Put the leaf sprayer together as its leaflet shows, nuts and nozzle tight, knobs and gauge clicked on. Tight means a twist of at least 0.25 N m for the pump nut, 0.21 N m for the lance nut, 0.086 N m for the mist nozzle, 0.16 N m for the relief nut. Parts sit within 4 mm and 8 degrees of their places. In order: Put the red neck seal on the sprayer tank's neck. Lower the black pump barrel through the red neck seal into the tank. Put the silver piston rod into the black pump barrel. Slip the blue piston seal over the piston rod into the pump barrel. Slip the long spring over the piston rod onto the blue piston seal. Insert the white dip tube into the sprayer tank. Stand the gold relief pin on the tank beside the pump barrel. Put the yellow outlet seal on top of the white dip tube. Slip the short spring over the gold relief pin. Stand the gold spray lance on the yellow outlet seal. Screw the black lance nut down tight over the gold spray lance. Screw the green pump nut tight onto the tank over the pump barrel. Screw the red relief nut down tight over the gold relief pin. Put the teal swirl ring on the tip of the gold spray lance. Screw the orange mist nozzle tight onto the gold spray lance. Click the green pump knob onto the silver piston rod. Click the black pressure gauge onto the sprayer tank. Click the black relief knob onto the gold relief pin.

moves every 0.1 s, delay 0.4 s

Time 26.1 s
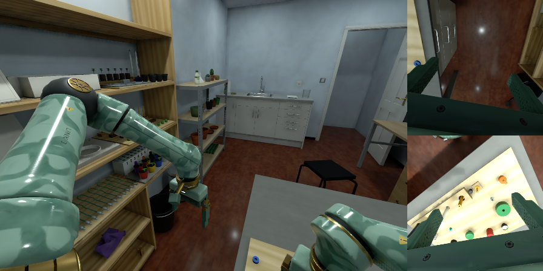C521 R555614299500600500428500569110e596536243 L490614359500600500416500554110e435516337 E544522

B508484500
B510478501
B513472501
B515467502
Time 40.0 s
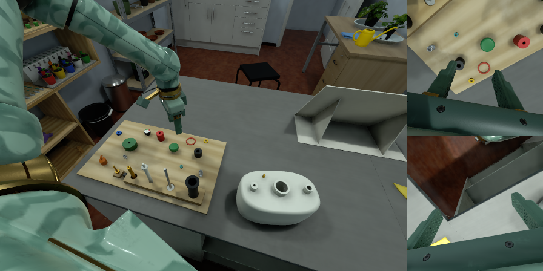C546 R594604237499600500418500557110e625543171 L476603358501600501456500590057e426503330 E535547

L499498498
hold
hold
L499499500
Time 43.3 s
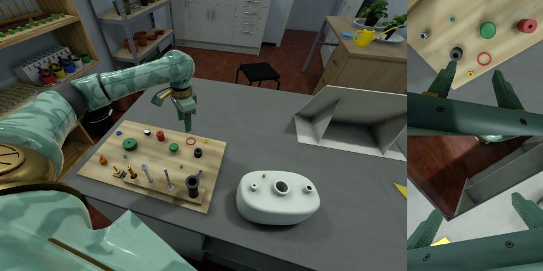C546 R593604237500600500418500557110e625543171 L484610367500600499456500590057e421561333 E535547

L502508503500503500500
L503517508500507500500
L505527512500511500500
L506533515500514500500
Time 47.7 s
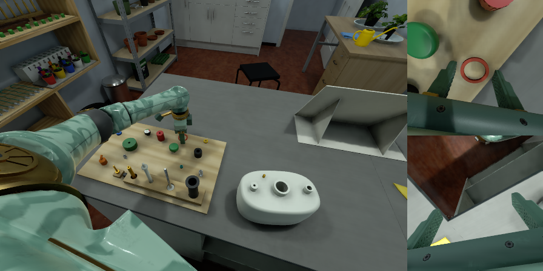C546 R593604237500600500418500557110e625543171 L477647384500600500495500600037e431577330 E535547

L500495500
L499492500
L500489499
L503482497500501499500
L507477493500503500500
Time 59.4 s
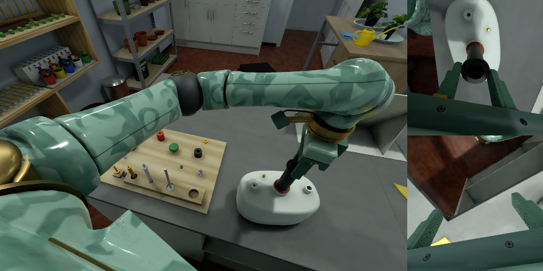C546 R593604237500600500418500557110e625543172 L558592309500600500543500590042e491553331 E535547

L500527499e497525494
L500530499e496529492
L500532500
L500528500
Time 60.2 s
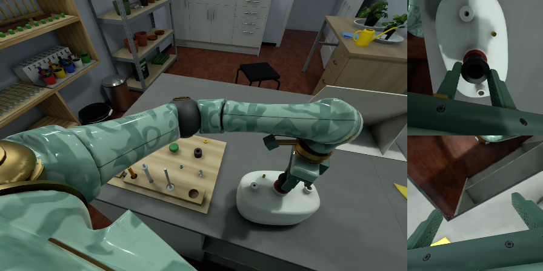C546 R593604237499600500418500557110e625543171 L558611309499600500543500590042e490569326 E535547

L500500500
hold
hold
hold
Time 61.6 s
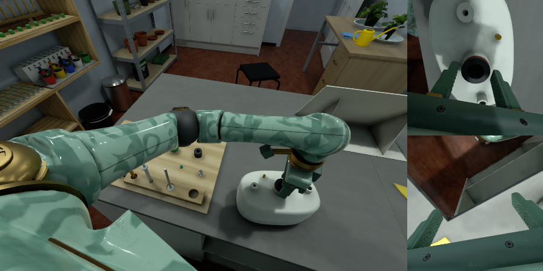C546 R593604237499600500418500557110e625543171 L558615309500600500543500590052e489572325 E535547

L480482504
L464487507e470494518
L452492508e459498519
L447495509e453497518
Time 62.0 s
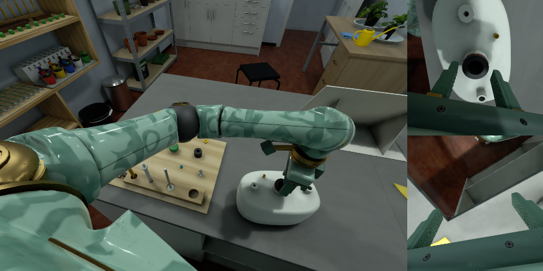C546 R593604237499600500418500557110e625543172 L557611309500600500543500590052e488567328 E535547

L448496509e452496514
L448496509e450495511
L447496509e449495507
L447496509
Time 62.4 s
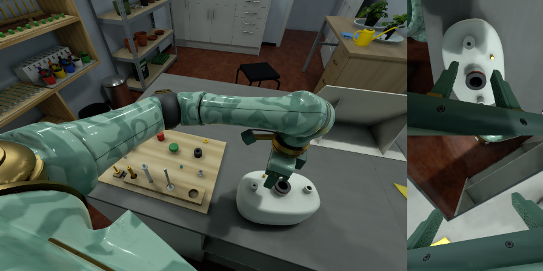C546 R593604237499600500418500557110e625543171 L541605312501600500543499590052e471565336 E535547

L447496509
L448496508
L448496508
L447495509
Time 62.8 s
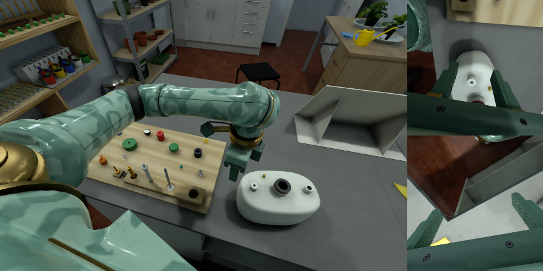C546 R593604237499600500418499557110e625543171 L518603316501600501543499590052e448563339 E535547

L448496509e442486480
L448497509499500501500e443483474
L454503508
L466513506
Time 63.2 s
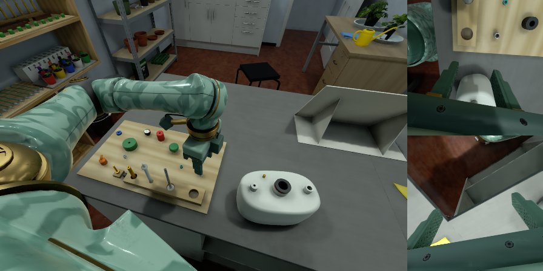C546 R593604237499600500418499557110e625543171 L496601320501600501543499590052e423558335 E535547

L481518503
L493514501
L498509500
hold
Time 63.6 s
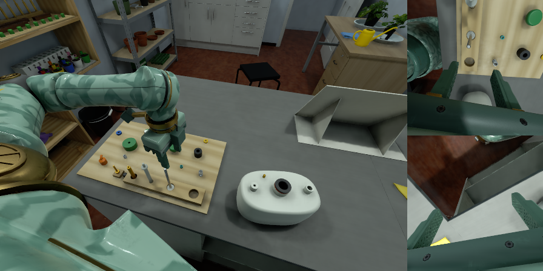C546 R593604237499600500418500557110e625543171 L476602324501600500543500590052e402551324 E535547

hold
hold
L501505495500500500472
L502511490
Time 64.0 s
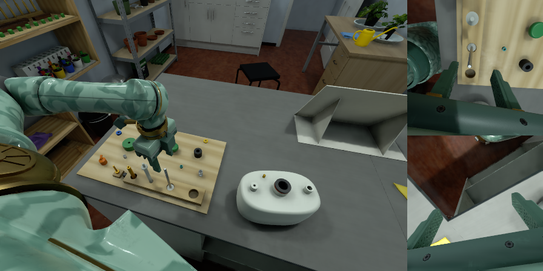C546 R593604237499600500418500557110e625543171 L472607324500600500543500590052e400551323 E535547

L501514492
L501515497
L501517499
L500517500
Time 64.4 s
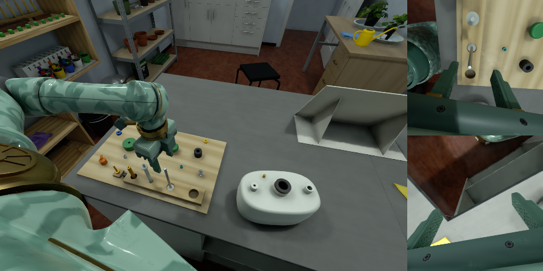C546 R593604237500600500418500557110e625543171 L473609323500600500543500590031e400552323 E535547

L499513500
L500508499
L500504500
L500501500
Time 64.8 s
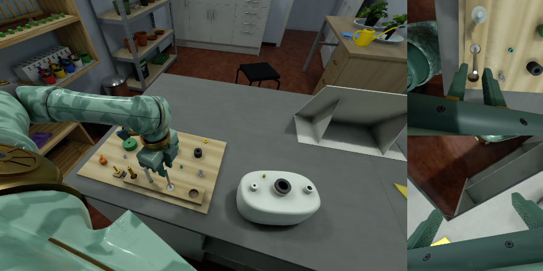C546 R593604237500600500418500557110e625543171 L473616321500600500543500590024e401555322 E535547

hold
hold
L500499500500500500476
hold
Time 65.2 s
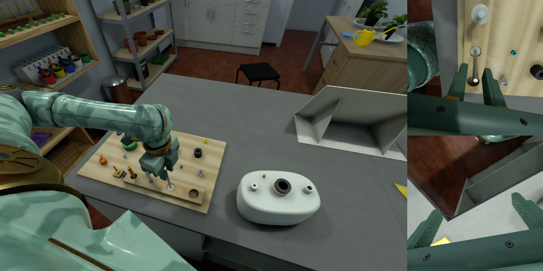C546 R593604237500600500418500557110e625543171 L473620322500600500543500590024e401556322 E535547

hold
hold
hold
L499495500
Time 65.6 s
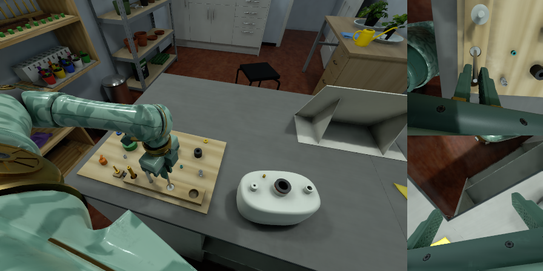C546 R593604237500600500418500557110e625543171 L473619322500600500543500590007e401556322 E535547

L499490500
L500482500
L502475499
L509472498
L520473497
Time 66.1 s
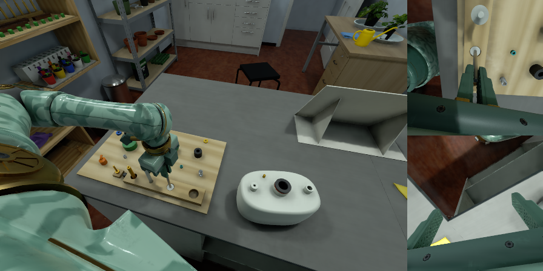C546 R593604237500600500418500557110e625543171 L473618322500600500543500590007e401555322 E535547

L534477496
L544479495
L548481493
L548481492501500500500
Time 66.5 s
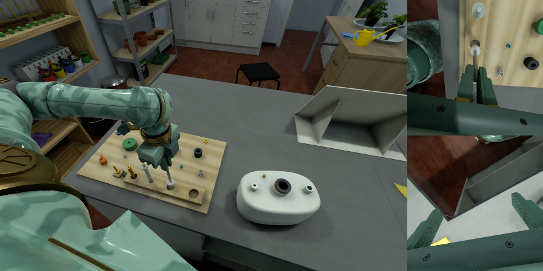C546 R593604237500600500418500557110e625543172 L477606321500600500543500590007e405555326 E535547

L547480493
L548480493
L549480493
L549480493e554487504
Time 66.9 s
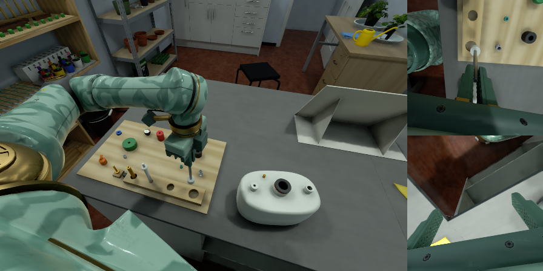C546 R593604237500600500418500557110e625543171 L497598318500600500543500590007e430557338 E535547

L549480492e552488499
L548481492e549486496
L548481493e547485493
L548481493e546486489
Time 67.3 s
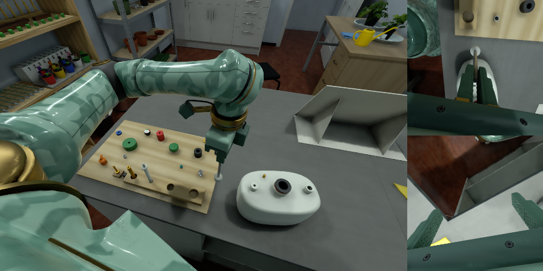C546 R593604237500600500418500557110e625543171 L519589315499600500543500590007e454551342 E535547

L549482493e545487485
L547486493e542491483
L539500494e533503484
L528515496e522515487
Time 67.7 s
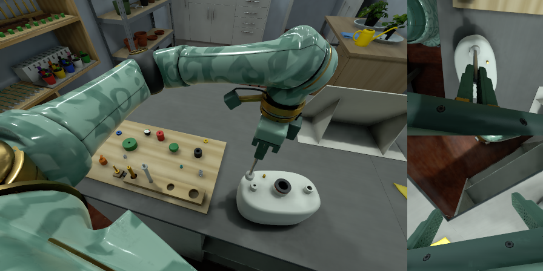C546 R593604237500600500418500557110e625543171 L540581312499600500543501590007e476544339 E535547

L515519499e511519492
L504516500
L499509500
hold
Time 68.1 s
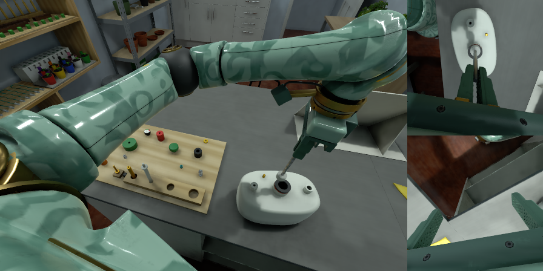C546 R593604237500600500418500557110e624543172 L557580309499600500543500590007e491544332 E535547

hold
hold
L500503499
L500506498
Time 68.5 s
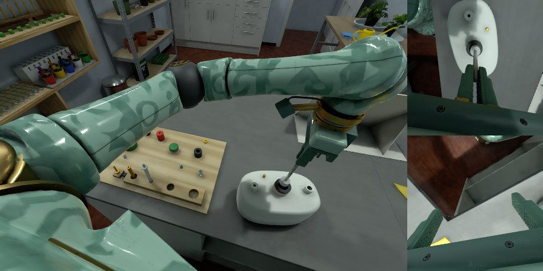C546 R593604237500600500418500557110e625543171 L558585309500600500543500590007e492548331 E535547

L501509498
L501509498
L501505499
L500501500
hold
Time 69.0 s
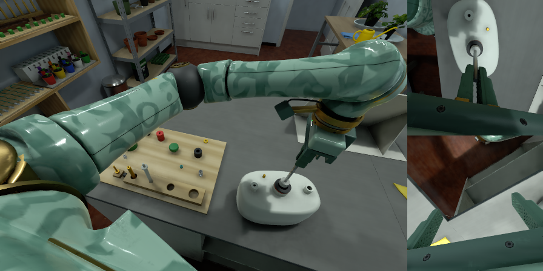C546 R593604237499600500418500557110e625543171 L558587309500600500543500590007e492550331 E535547

hold
L500506500
L500514500
L499522499
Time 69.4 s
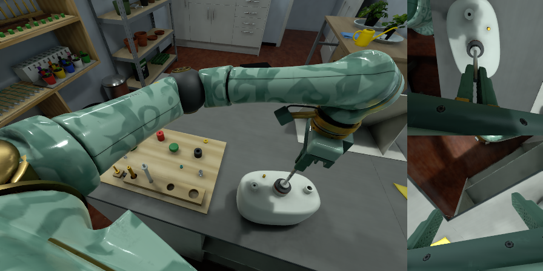C546 R593604237500600500418500557110e625543171 L559589309500600500543500590007e492551330 E535547

L499527499e497525495
L499531500
L500532500
L500528500
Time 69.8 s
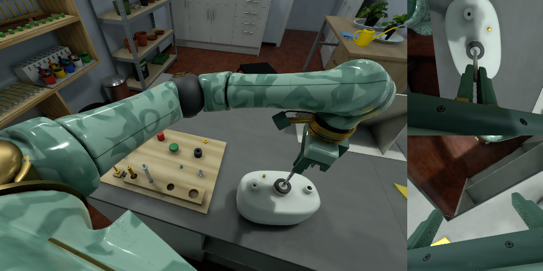C546 R593604237499600500418500557110e625543171 L559595309500600500543500590007e492556330 E535547

L499522499
L499514499
L499508500
L500504500
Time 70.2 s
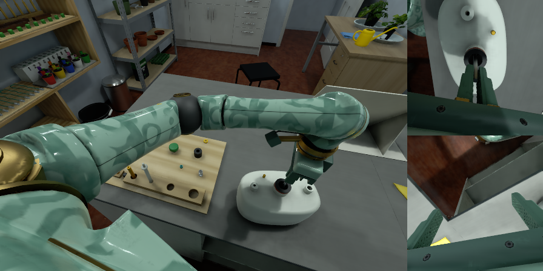C546 R593604237499600500418500557110e625543171 L559608309500600500543500590007e490566327 E535547

hold
hold
L500500500500500500530
hold
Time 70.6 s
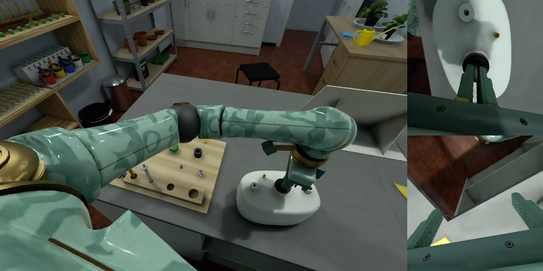C546 R593604237500600500418500557110e625543171 L558613309500600500543500590007e490570326 E535547

hold
hold
L499497499
L499492499
L500483500e501491503
